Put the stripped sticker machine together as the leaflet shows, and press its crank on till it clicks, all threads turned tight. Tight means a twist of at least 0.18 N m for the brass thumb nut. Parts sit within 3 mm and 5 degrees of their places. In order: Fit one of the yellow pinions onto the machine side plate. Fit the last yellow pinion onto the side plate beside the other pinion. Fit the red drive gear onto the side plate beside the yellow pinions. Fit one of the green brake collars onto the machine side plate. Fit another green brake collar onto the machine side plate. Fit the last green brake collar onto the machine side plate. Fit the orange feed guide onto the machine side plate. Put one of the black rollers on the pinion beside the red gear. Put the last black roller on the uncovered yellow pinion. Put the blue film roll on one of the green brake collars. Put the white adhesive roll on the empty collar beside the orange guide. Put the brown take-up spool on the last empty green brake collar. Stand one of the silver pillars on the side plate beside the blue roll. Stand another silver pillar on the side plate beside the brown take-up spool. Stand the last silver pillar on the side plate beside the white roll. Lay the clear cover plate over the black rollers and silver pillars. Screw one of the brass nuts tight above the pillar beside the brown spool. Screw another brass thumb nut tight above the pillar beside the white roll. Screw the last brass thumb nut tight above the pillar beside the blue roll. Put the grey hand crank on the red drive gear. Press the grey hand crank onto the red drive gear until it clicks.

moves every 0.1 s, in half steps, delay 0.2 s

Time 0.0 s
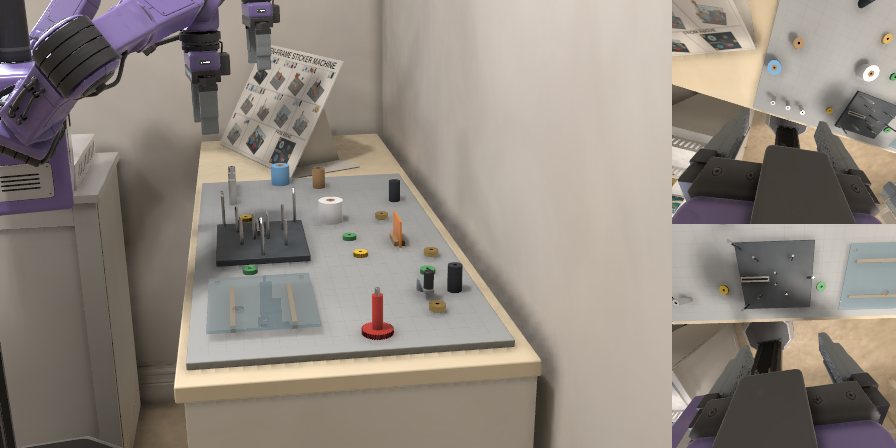C518 R439578631500600500527500404094e408536554 L455566729500600500527500404094e372511744

hold
B500500498
B500500493
B500500484
B500500475
B500500467
L500500496 B500500459
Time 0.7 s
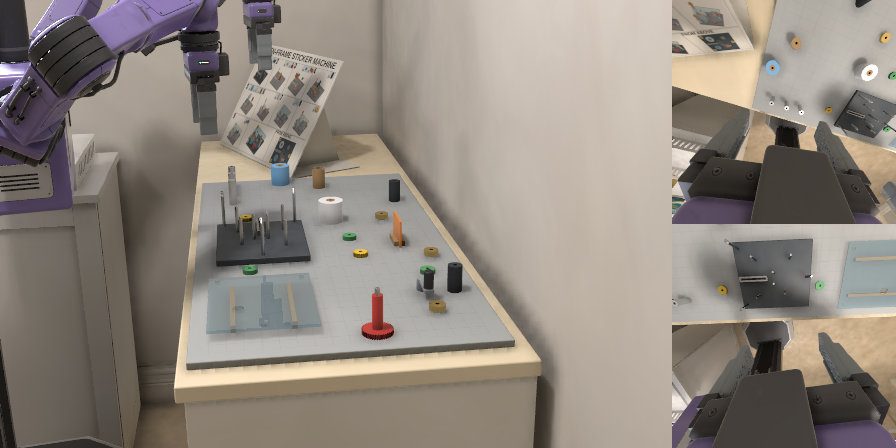C518 R439578629500600500525500403094e407536553 L456566727500600500525500403094e374511744

R498500498 B500500452
B500500445
B500500439
R500500498 L500498498 B500500433
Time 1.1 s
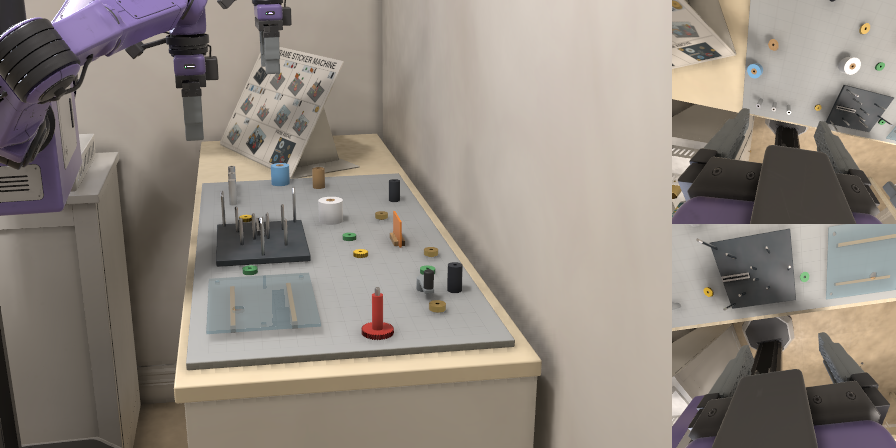C518 R435578619500600500515500401094e395536546 L462567713500600500514500401094e383511739

B500500427
B500500422
L500500498 B500500418
B500500415
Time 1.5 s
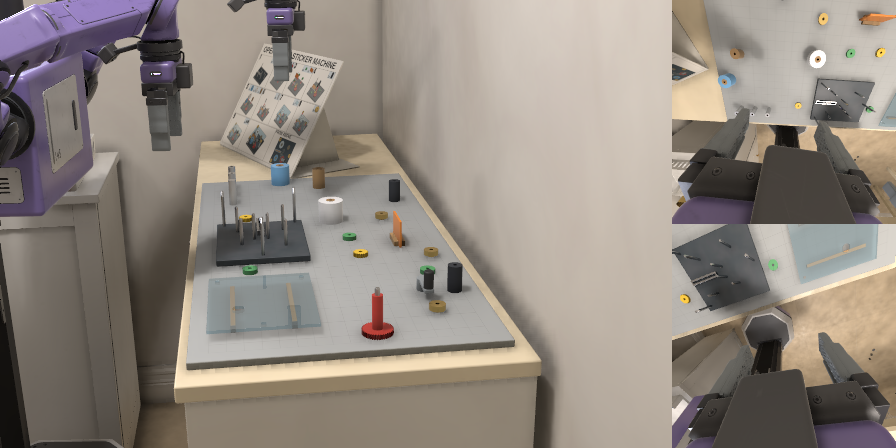C518 R427578604500600500499500400094e373536537 L469566693500600500499500400094e396511729

R498500500 B500500412
B500500410
B500500409
R498498500 B500500408
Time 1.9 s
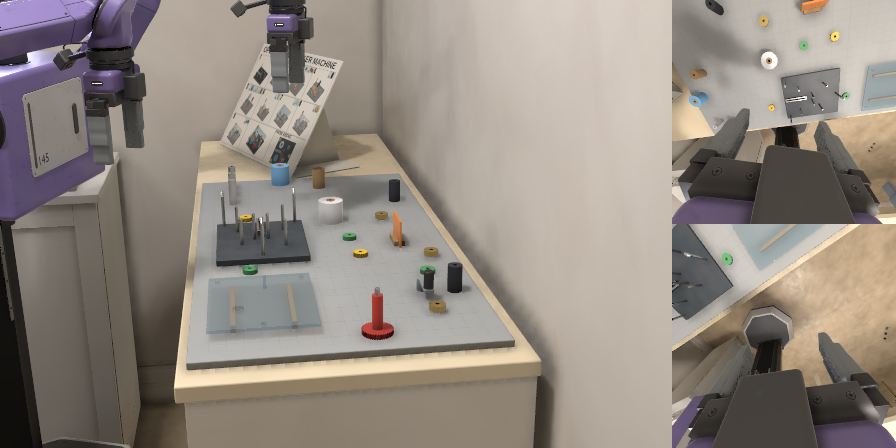C518 R410578582500600500473500404094e344536532 L474567657500600500473500404094e411511713

B500500408
B500500409
B500500412
B500500415
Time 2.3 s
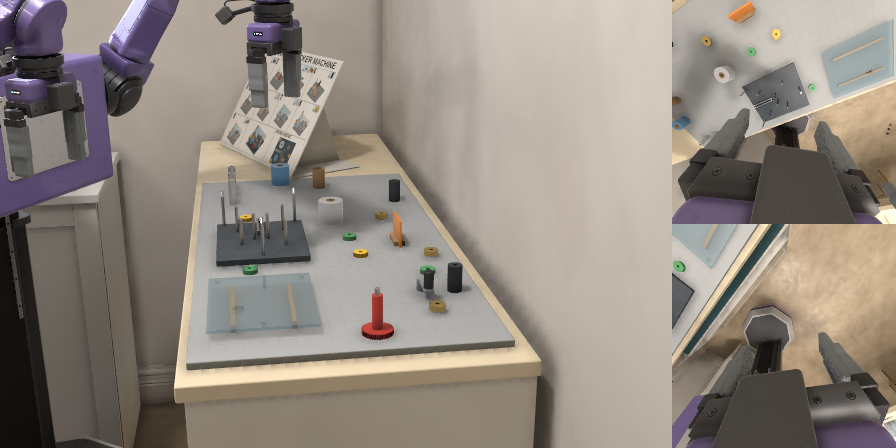C518 R388578566500600500450500413094e311536534 L469567623500600500450500413094e422511693

B500500418
B500500422
B500500426
B500500432
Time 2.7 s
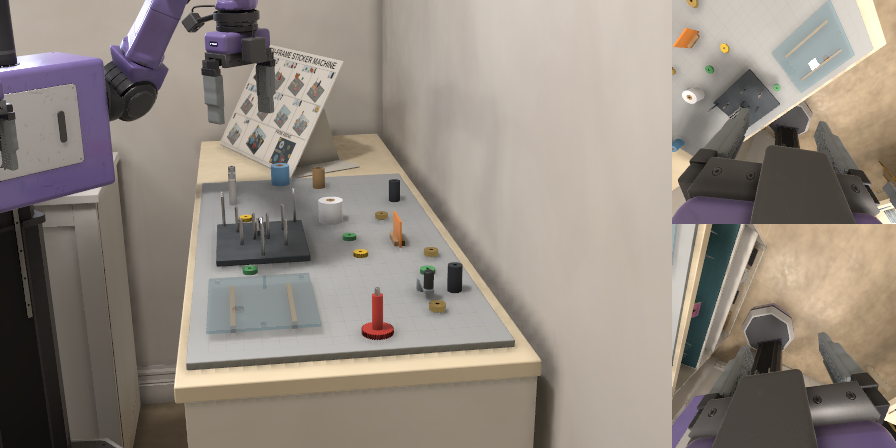C518 R365578556500600500431500428094e283536543 L457566593500600500431500428094e428511671

B500500438
L502500502 B500500445
R502500500 B500500452
B500500459
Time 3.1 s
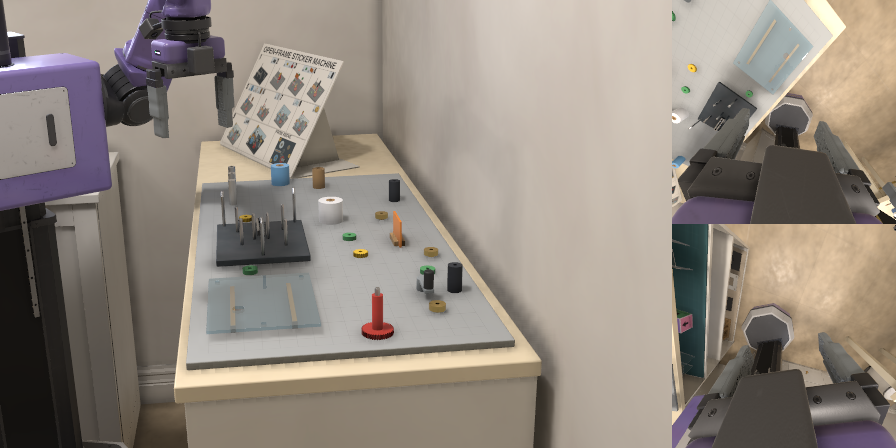C518 R344578553500600500418500442094e261536556 L442566571500600500418500442094e429511654

L502500502 B500500467
R502500502 B500500475
B500500483
R504500502 L502500502 B500500491
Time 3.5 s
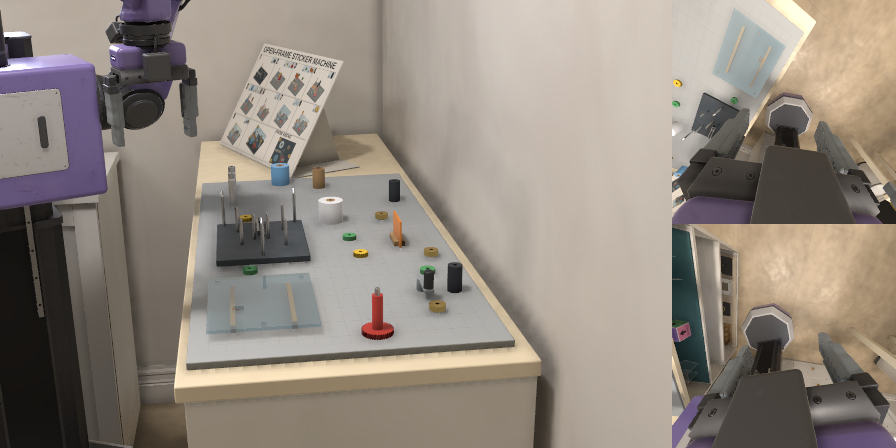C518 R332578553500600500412500453094e250536566 L430566559500600500412500453094e427511643

B505500497
L502500502 B518500501
B535500502
B549500502
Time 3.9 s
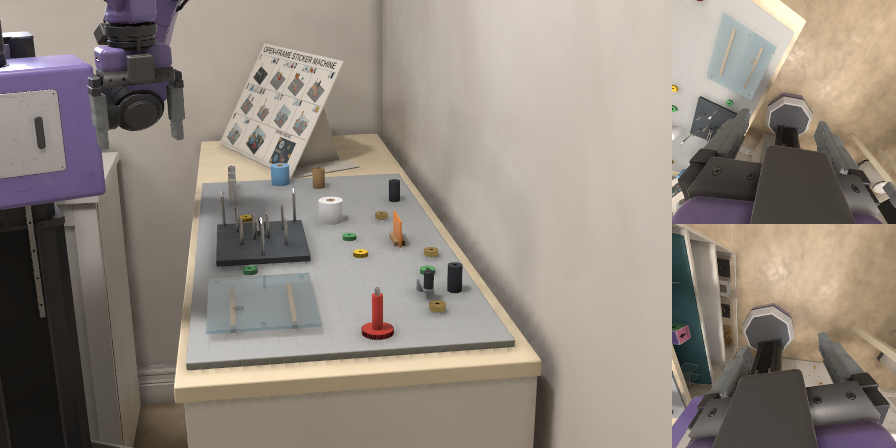C518 R328578553500600500410500455094e247536568 L427566556500600500410500456094e427511640

B558500502
B561500502
B558500502
B549500501
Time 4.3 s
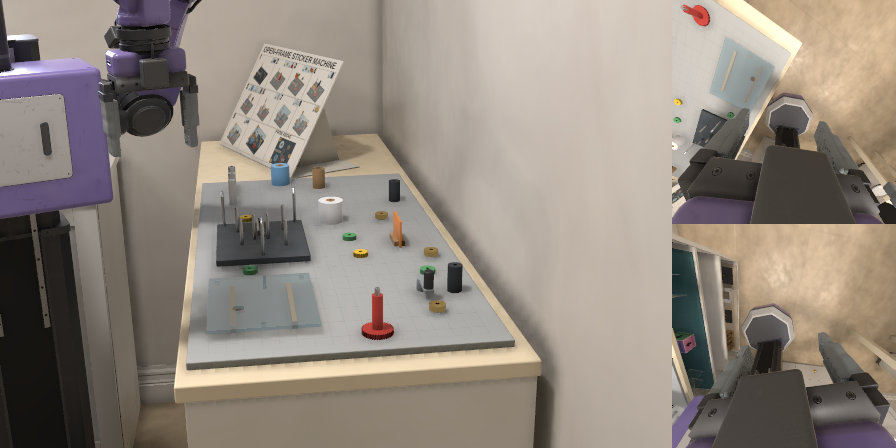C518 R337578538500600500411500455094e255536553 L436567541500600500411500455094e435511625

B535500501
B519500500
B505500503
B499500508
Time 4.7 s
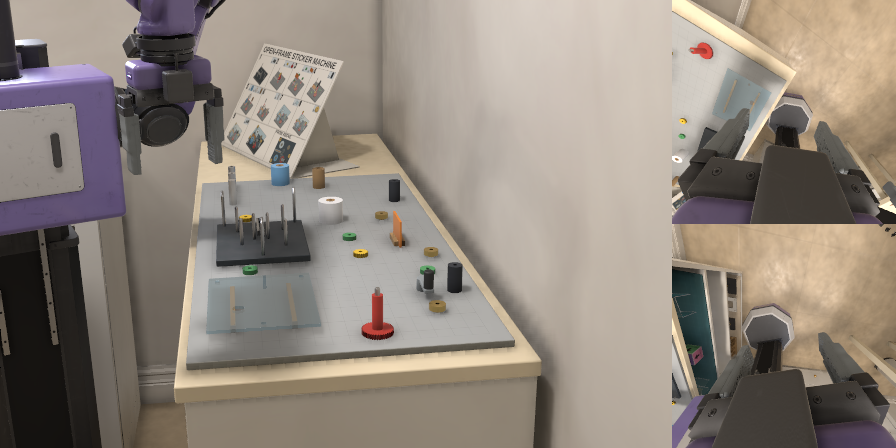C518 R347578519500600500411500455094e264536534 L445567522500600501411500455094e444511607

B498500517
B500500526
R504502494 L506504496 B500500535
B501500542
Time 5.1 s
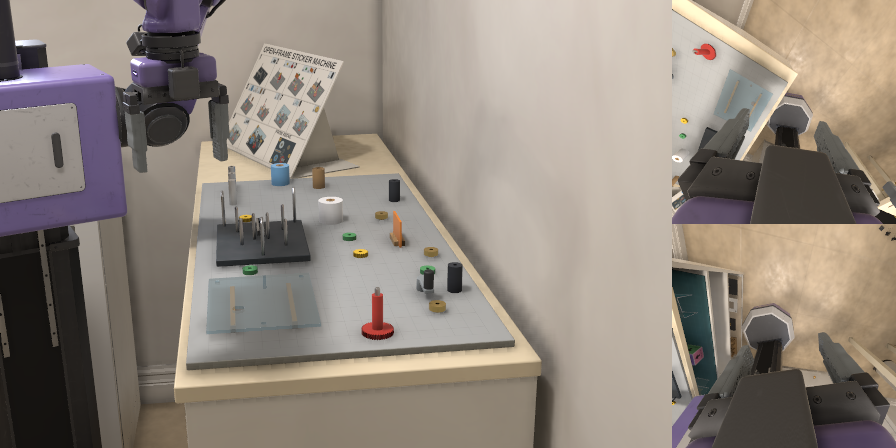C518 R348578519500600500412500453094e267536531 L447566525500600500412500453094e445511608

R502498500 B500500550
B500500557
R502498502 L500498504 B500500564
L502500502 B500500569
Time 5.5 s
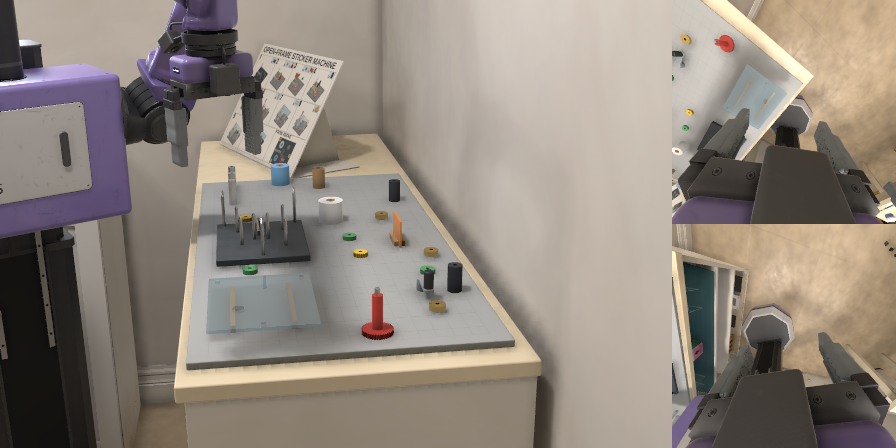C518 R361578518500600500417500444094e278536522 L458567535500600500417500444094e446511618

B500500574
B500500579
R500500502 B500500583
B500500587
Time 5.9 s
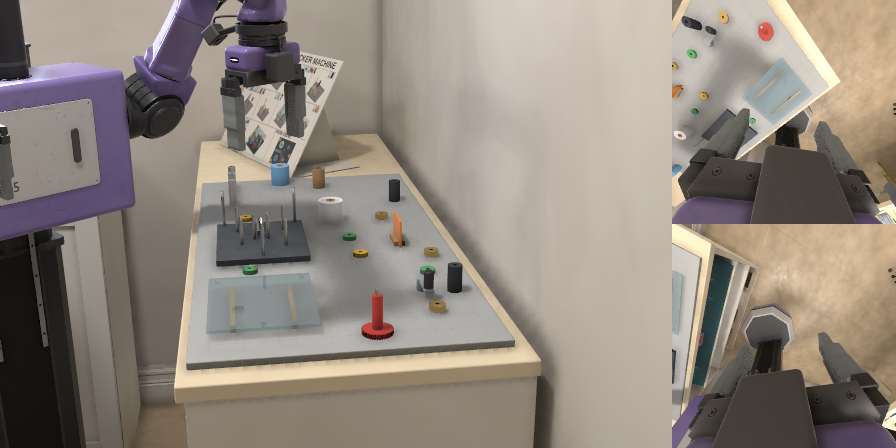C518 R381578521500600500429500429094e298536510 L473567556500600500429500429094e446511636

L500500502 B500500589
B500500590
B500500591
B500500591
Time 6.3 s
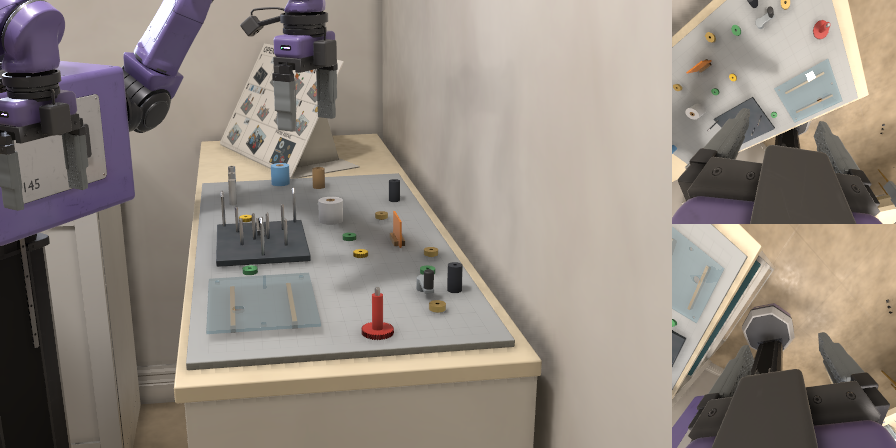C518 R404578530500600500448500414094e327536500 L486567586500600500448500415094e441511657

B500500590
B500500588
B500500586
B500500583
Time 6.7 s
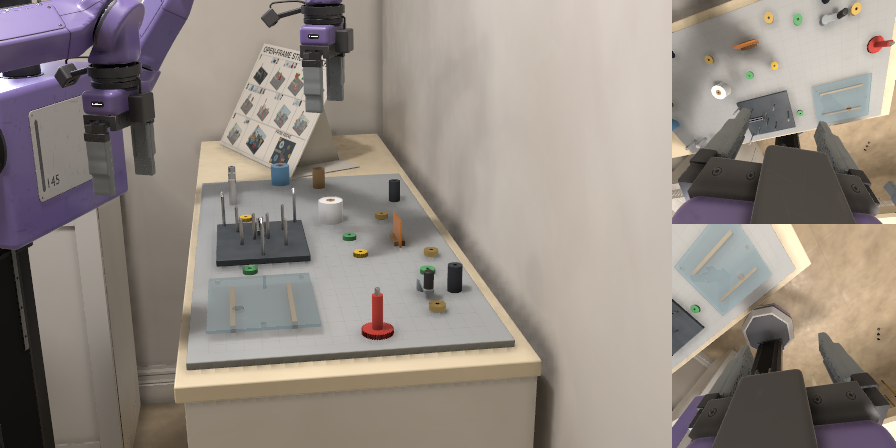C518 R426578546500600500471500404094e359536497 L491567620500600500471500404094e430511678

B500500578
B500500573
B500500567
B500500561
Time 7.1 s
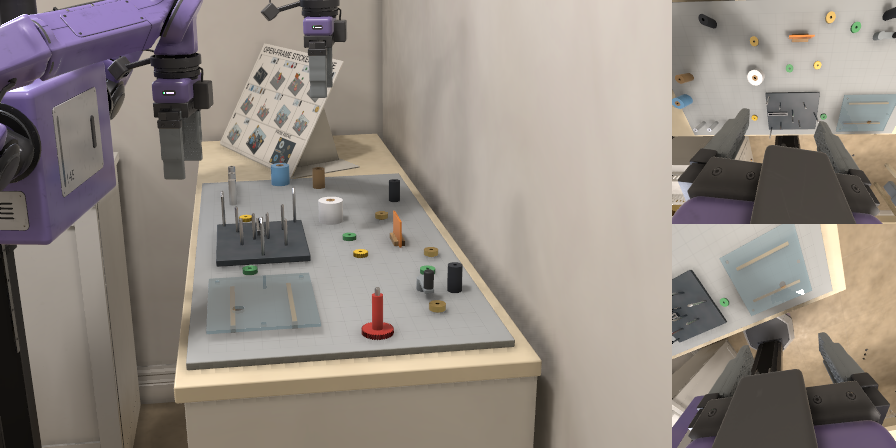C518 R441578562500600500491500400094e388536502 L489567649500600500491500400094e415511693

L500498498 B500500555
B500500548
B500500540
R498500498 L500500498 B500500531
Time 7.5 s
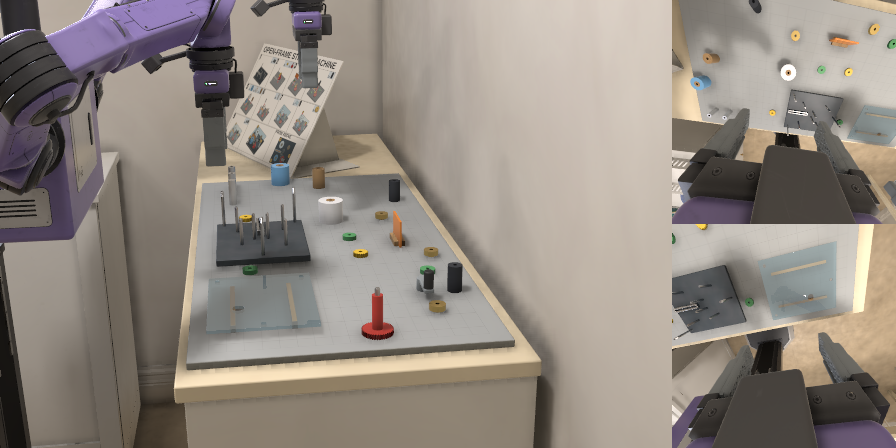C518 R451578581500600500511500401094e409536509 L481567675500600500511500401094e402511703

B500500523
B500500515
L500500496
R500500498
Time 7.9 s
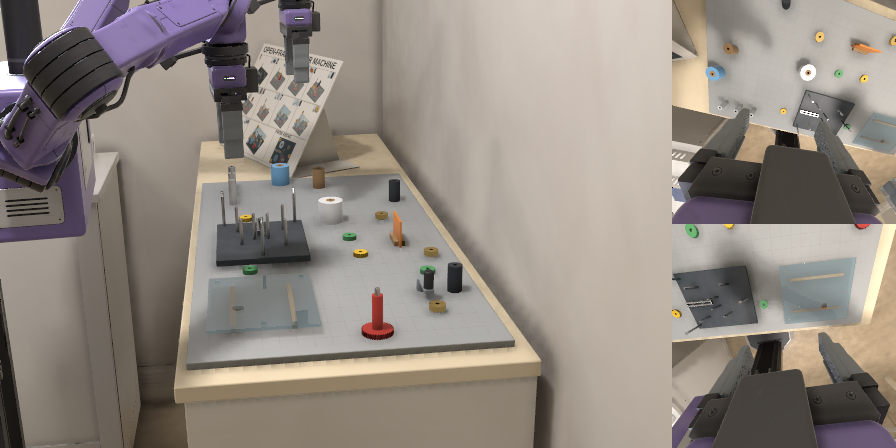C518 R455578590500600500521500402094e419536515 L476566687500600500521500402094e395511707

hold
hold
hold
L500500502
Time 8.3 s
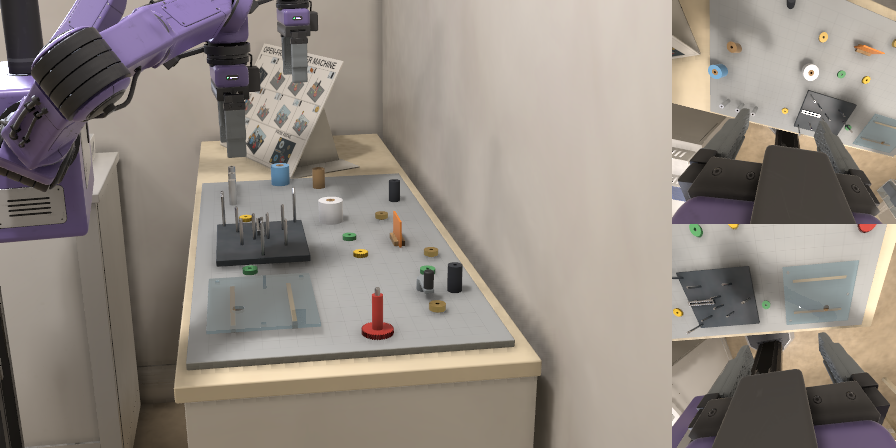C518 R455578591500600500522500402094e420536516 L475566688500600500522500402094e394511707

hold
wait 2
R517482511500496500500
R539468526500492500482
R581476550500482500500
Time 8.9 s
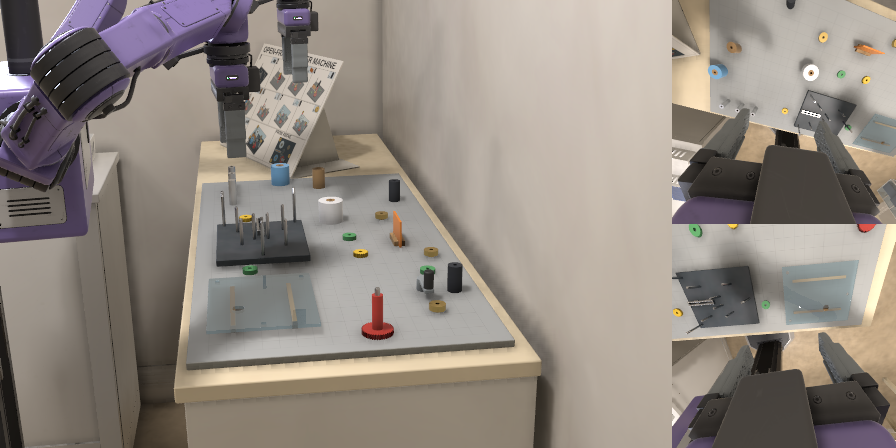C518 R455578591500600500522500402094e420536515 L476566688500600500522500402094e394511707

R614502572500474500460e576480586
R640526586500470500460e595496605
R647536592500468500460e598512615
R647540592500466498471e592524621
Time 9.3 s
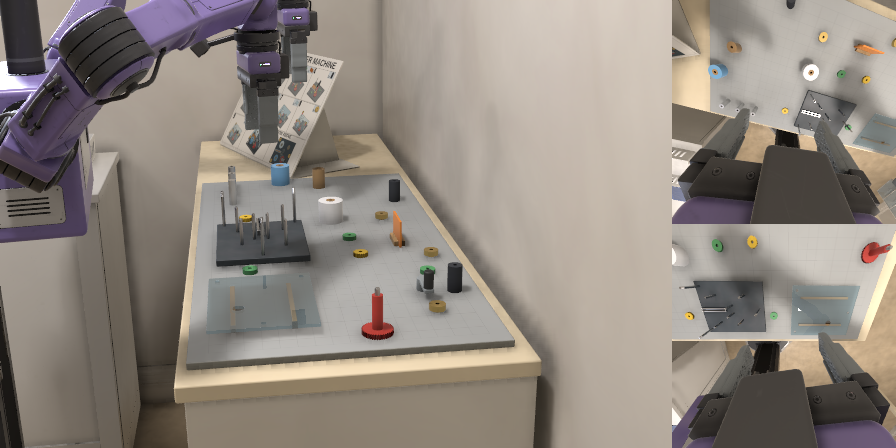C518 R469575600500600500532500405089e427531525 L475566688500600500522500402094e394511707

R641546590502466498500e584538623
R620566576502470496500e570550606
R595588559502478498500e556560581
R562610537e542562544
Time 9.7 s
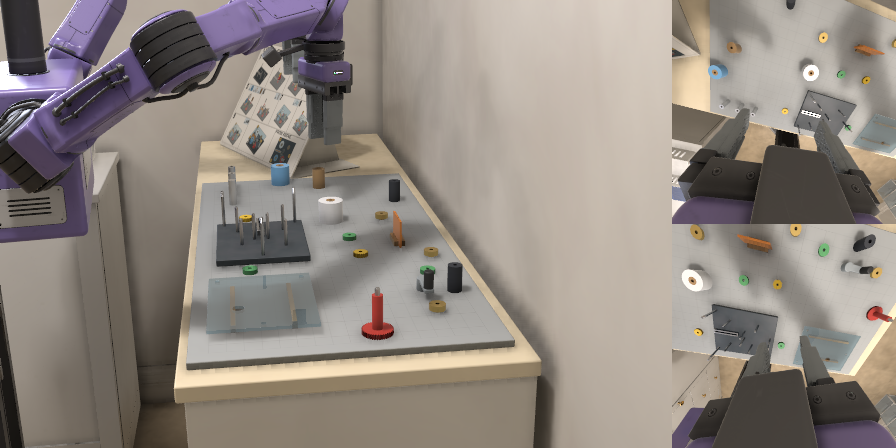C518 R493582615499600500550500413045e443534546 L476566688500600500522500402094e394511707

R535622520e531560518
R514628507e522556495
R504630500e517554489
R500628500e515554489
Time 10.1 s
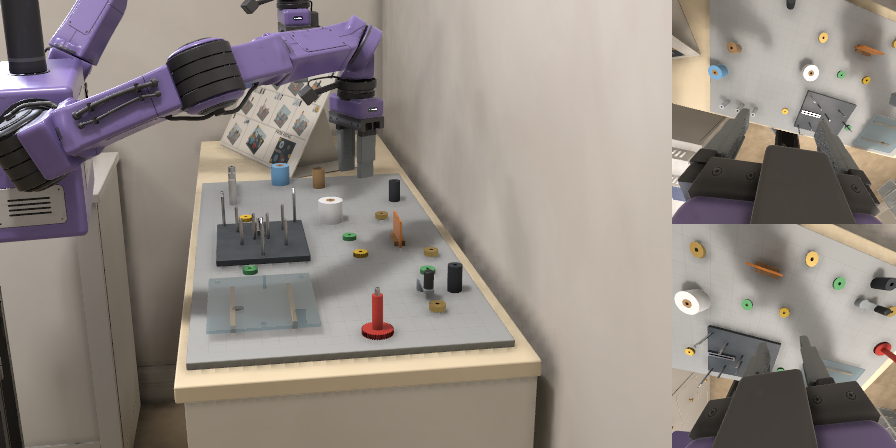C518 R504600622499600500556500417045e451544557 L476567688500600500522500402094e394511707

R500624500e514554495
R500604500500498498500e512548499
R500580500
R500544500
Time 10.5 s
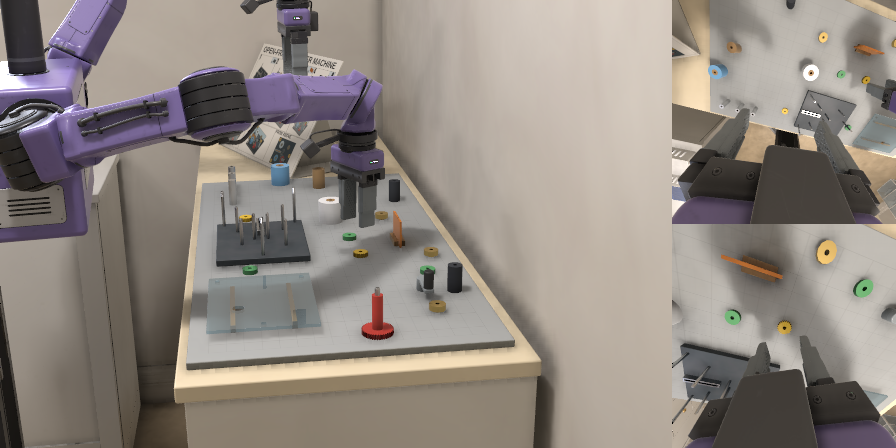C518 R504622622499600500556500417045e454553556 L476566688500600500522500402094e394511707

R498520500
hold
hold
hold
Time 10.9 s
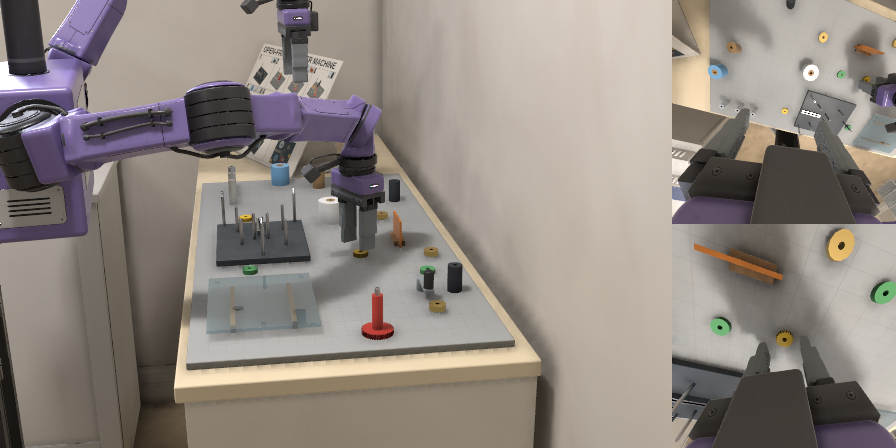C518 R504630622500600500557500418045e455558556 L476566688500600500522500402094e394511707

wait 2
R502510500
R504520500500502500500
R504528498
R502524500
hold
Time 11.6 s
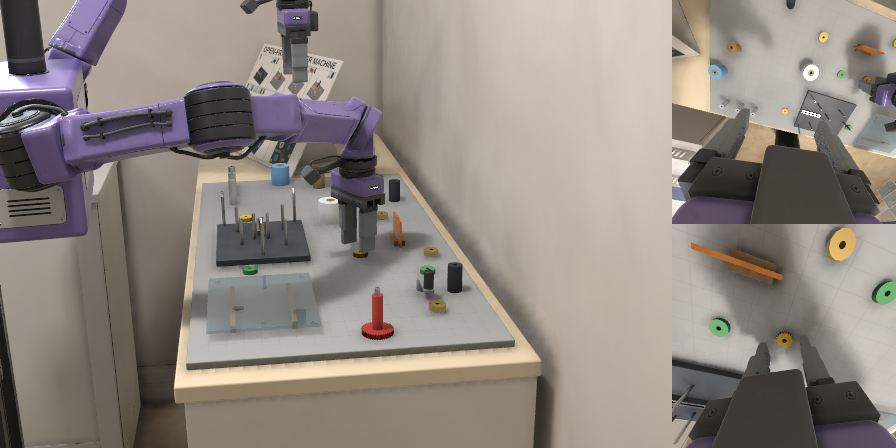C518 R504631622500600500557500418045e455559556 L475566688500600500522500402094e394511707

R500506500
hold
hold
hold
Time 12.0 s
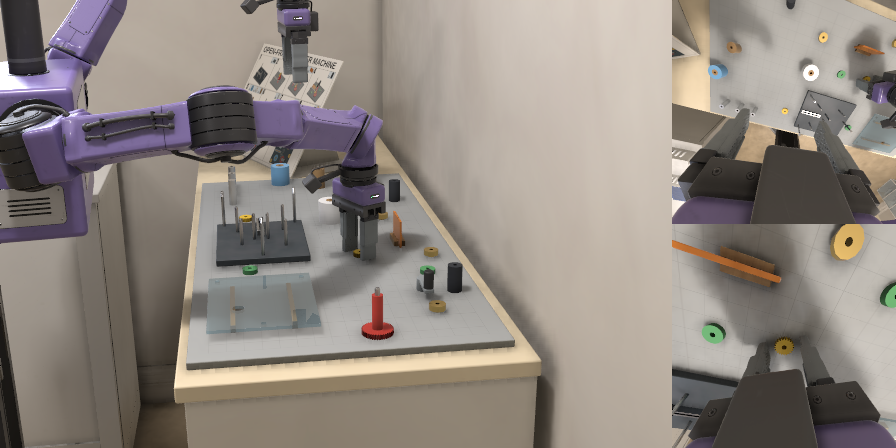C518 R504635622500600500556500417045e456560557 L476566688500600500522500402094e394511707

hold
hold
R500500500500500500470
hold
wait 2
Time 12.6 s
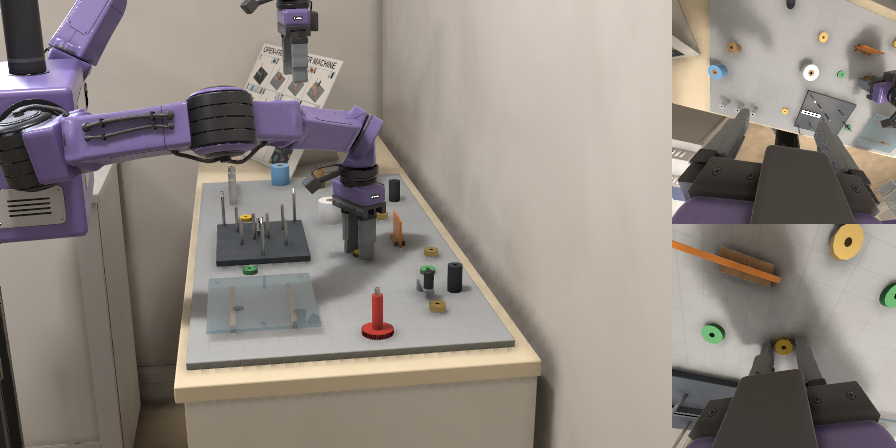C518 R505635622500600500556500417023e456560557 L476566688500600500522500402094e394511707

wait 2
R494472502
R486446505e494476492
R455422516500496500500e489460483
R418422528500494500500e485452479
R384430538500490500500e481446479
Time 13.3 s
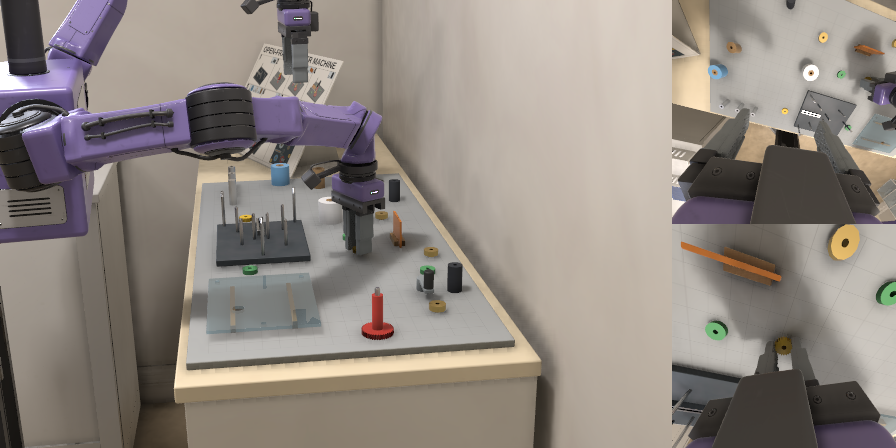C518 R504631622500600500556500417023e455558556 L476567688500600500522500402094e394511707

R363440545500490502500e481446485
R353448548500488502500e480448495
R351454548500488502500e482450505
R359464545500488502500e485456513
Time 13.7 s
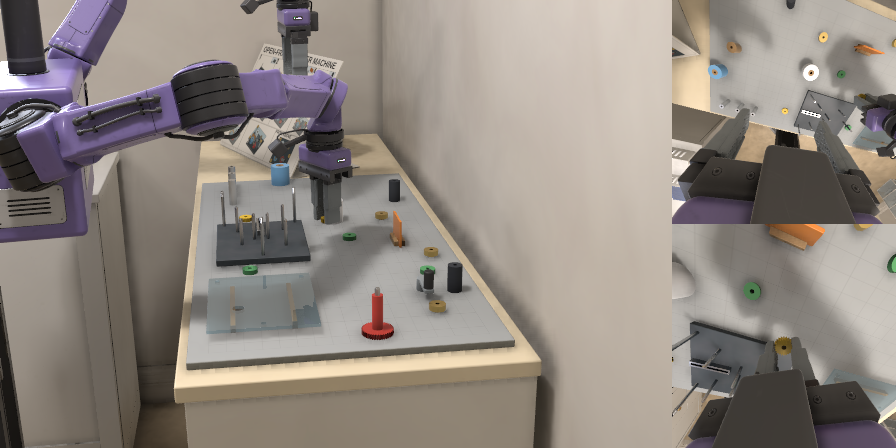C518 R487619628501600500560500420023e452549552 L476567688500600500522500402094e394511707

R376480539500490502500e489466519
R414508527e499486520
R451532517e505504516
R482532507
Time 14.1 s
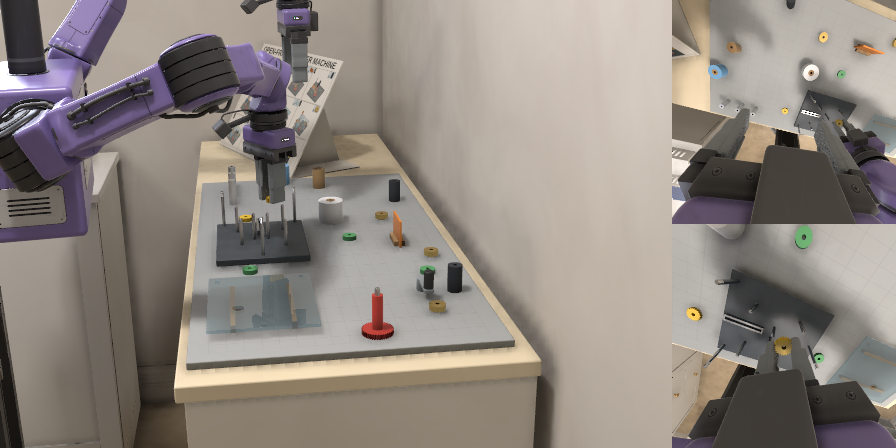C518 R463612635501600500565500424023e449541554 L475566688500600500522500402094e394511707

R494520502
hold
hold
hold
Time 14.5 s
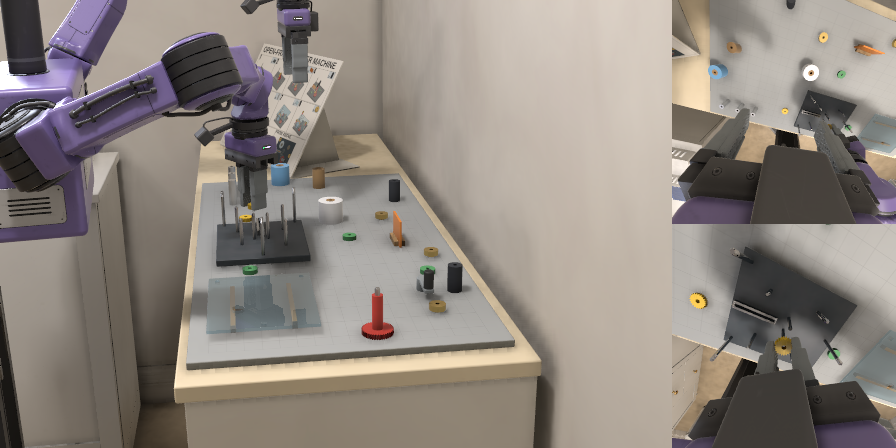C518 R457616637500600500566500425023e450542556 L476567688500600500522500402094e394511707

hold
hold
hold
hold
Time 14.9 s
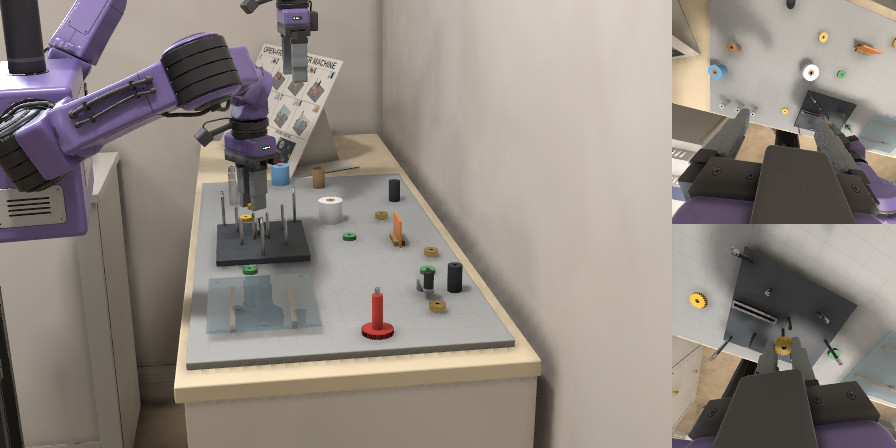C518 R457616637500600500566500425023e450542556 L475566688500600500522500402094e394511707

R496506500
R494512500
R494520500
R496520500
hold
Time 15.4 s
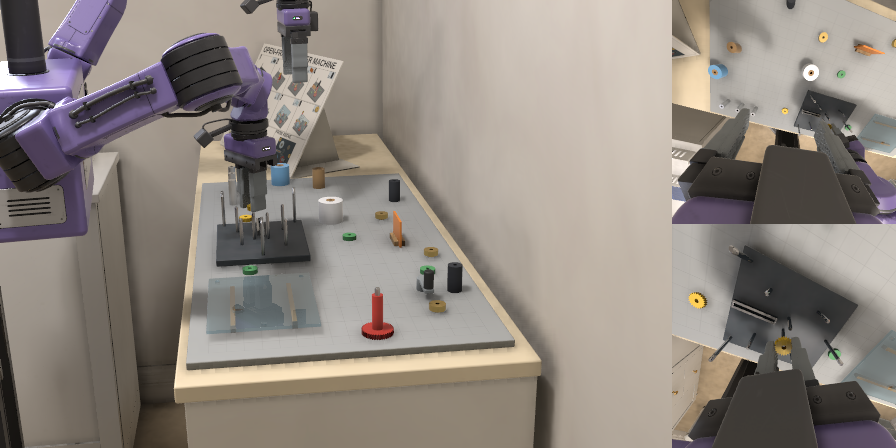C518 R457617637500600500566500425023e450542556 L476566688500600500522500402094e394511707

hold
R500502500
hold
hold
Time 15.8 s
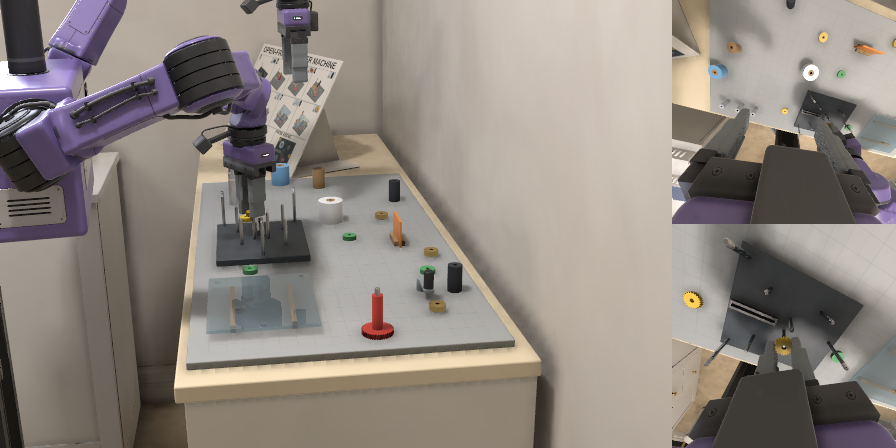C518 R456620637500600500566500425023e451543556 L476566688500600500522500402094e394511707

R500518500
R500536500e510522505
R500554500
R500554500
R500546500
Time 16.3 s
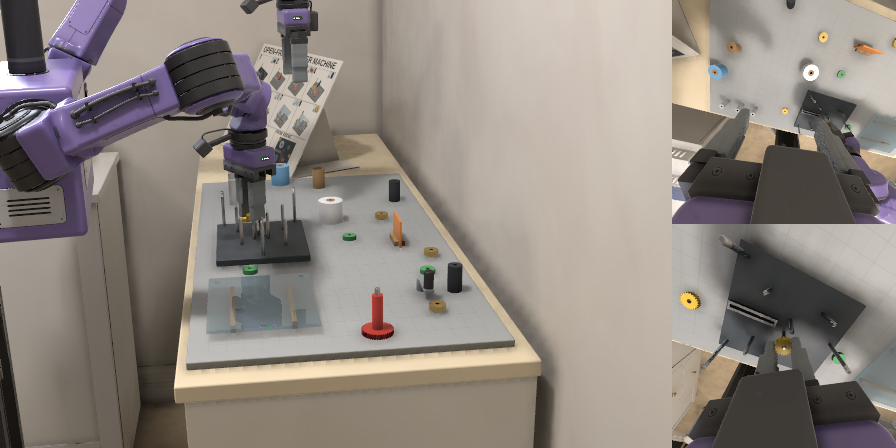C518 R456622637500600500566500425023e451544556 L475566688500600500522500402094e394511707

R500532500
R500518500
hold
hold
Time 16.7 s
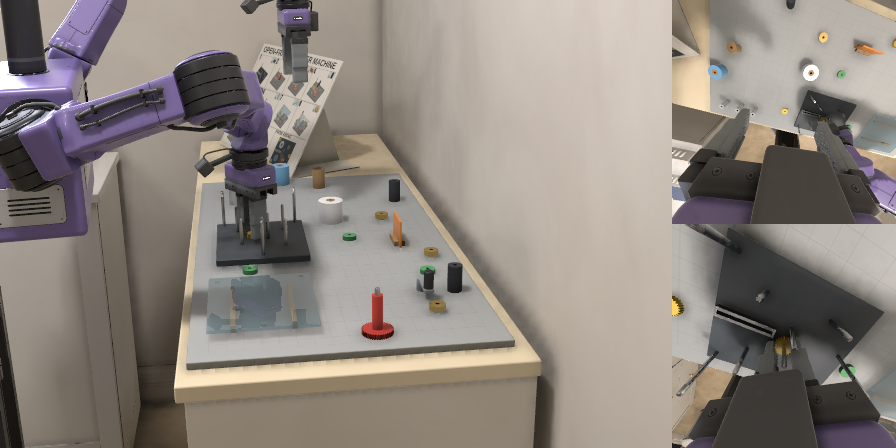C518 R456631637500600500566500425023e453548558 L476567688500600500522500402094e394511707

hold
R498502500500500500512
hold
hold
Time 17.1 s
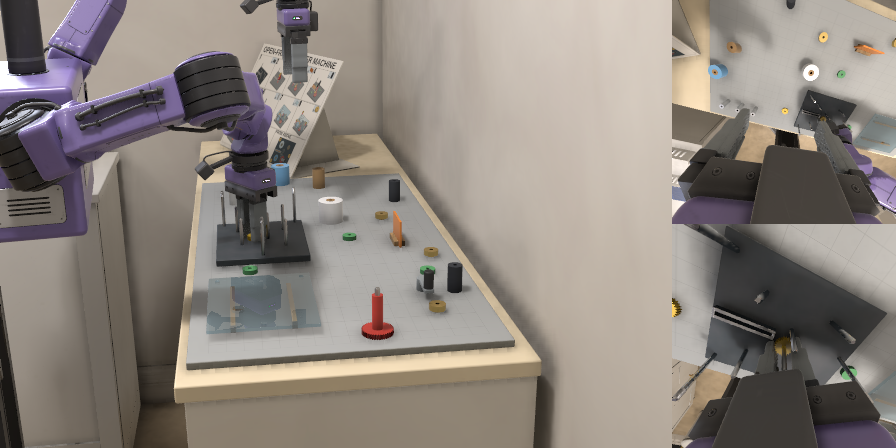C518 R456631637500600500566500425025e453549558 L475566688500600500522500402094e394511707

hold
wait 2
R502472500e496492496 L477498489500510498491
R502444500e490478491 L451496475500522494460
R502410496e483462483 L412498455501540488460
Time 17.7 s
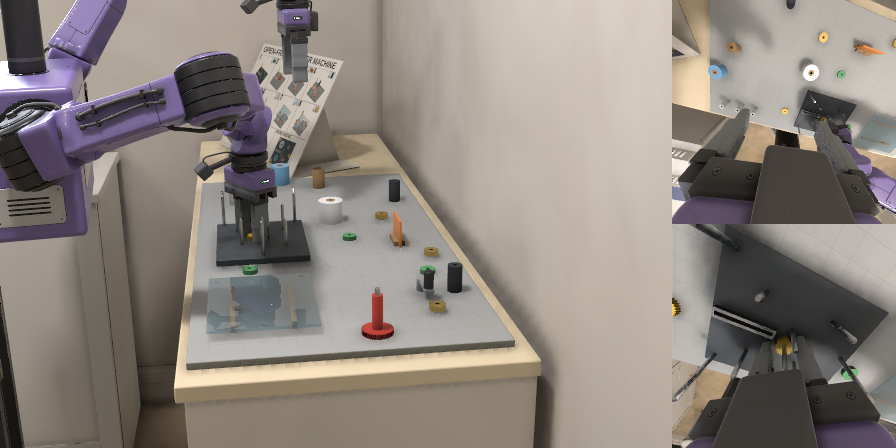C518 R456631637500600500566500425035e453549558 L476566688500600500522500402094e394511707

R505394486e475454477 L387506444501552484489e410486567
R518394461e470458454 L391534444501548484500e433514591
R538410434498504500500e467470434 L414566455499536490500e473540599
R559444399498506502500e467494410 L451596473498518496500e504542572
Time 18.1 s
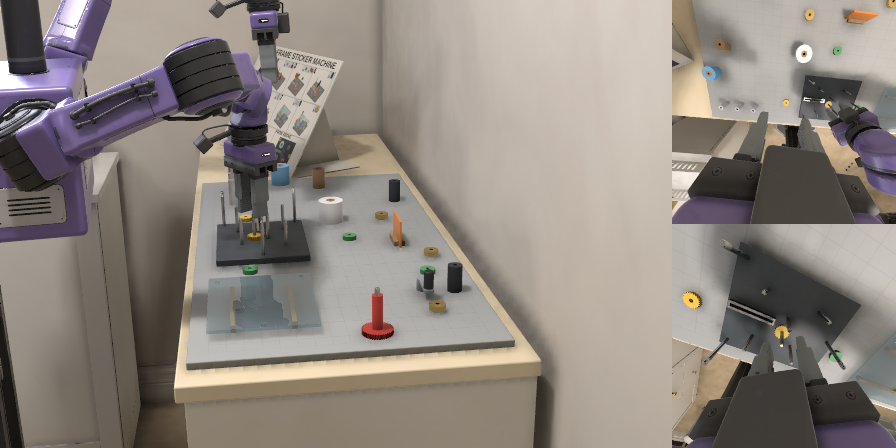C518 R457617636500600501566500425035e451543555 L461567680507600500499500400044e383507712

R575476374498510502500e465516396 L479612485e522534543
R582502356500510502500e462534392 L492618494500502500500e529526522
R580512352500510500500e459542398 L496618496e535524512
R580516352498510500500e459544408 L498620500e540524506
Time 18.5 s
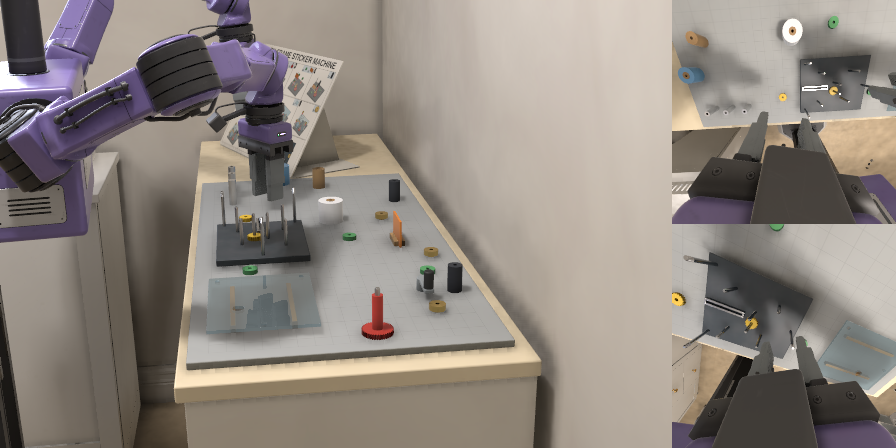C518 R467607619500600500563500423035e445541541 L453583676510599499487500401044e380513726

R580516354498510500500e458544420 L500620502e544524502
R582516354498510500500e460542432 L500620502e546524496
R582518352498510500500e461540442 L500618500e550526495
R582518350498510500500e466536454 L498618500e553528489
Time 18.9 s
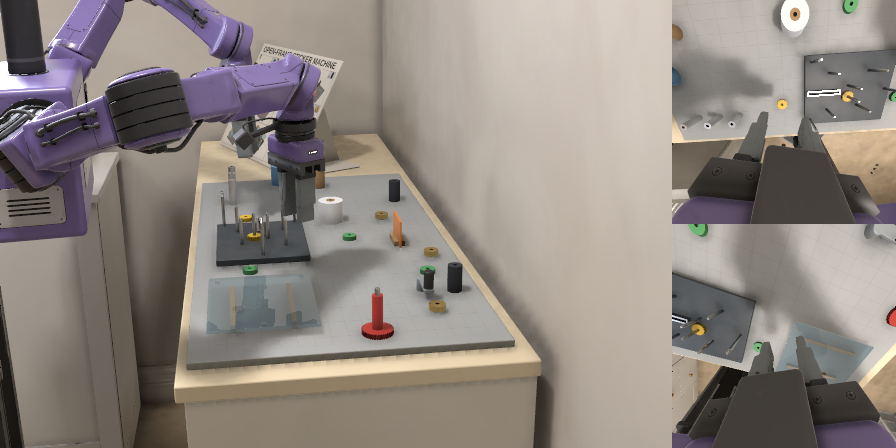C518 R481609595500600501559501419035e438548524 L452604675510599499486500401044e387517727

R582516350498510500500e474532465 L500612500e553530487
R582516352498510500500e481528475 L500592502e545526486
R582516354498510500500e487522483 L500564500
R573516366498510500500e498516494 L500532500
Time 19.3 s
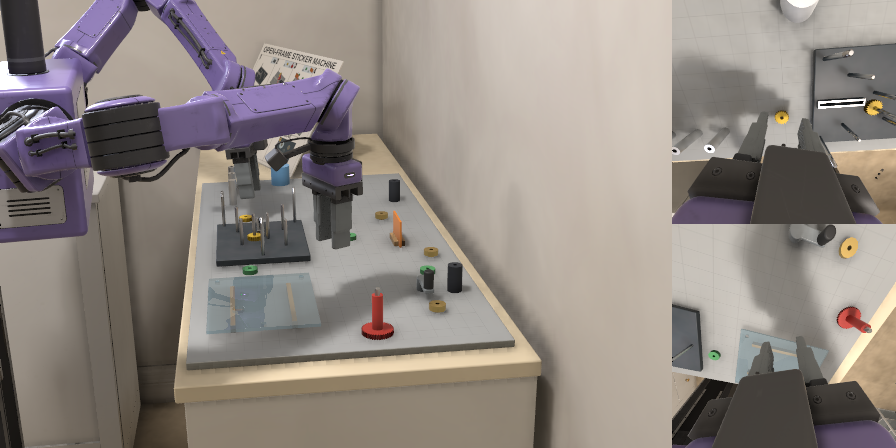C518 R495611570500600501554501416035e432555515 L452624675510599499486500401044e396522726

R562514381498508500500e504512500
R545510416
R529506447496504498500
R513504477
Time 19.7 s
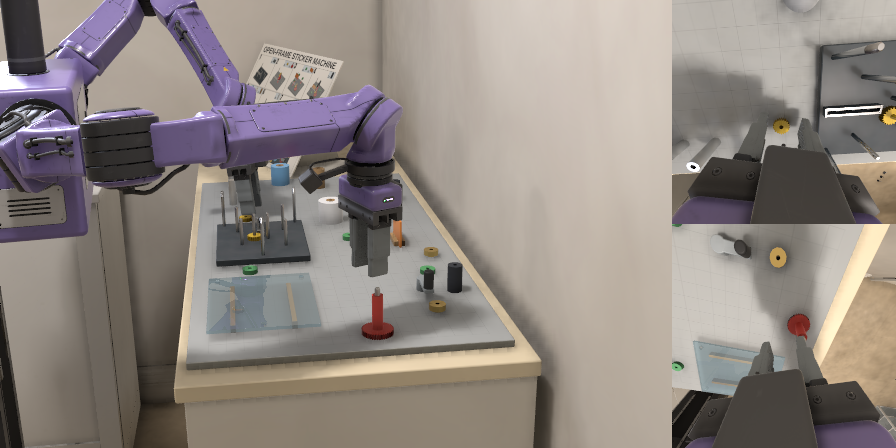C518 R508614548499600501549501413035e431558514 L452630675511599499486500401044e400525724

hold
hold
R500500500500500500500
hold
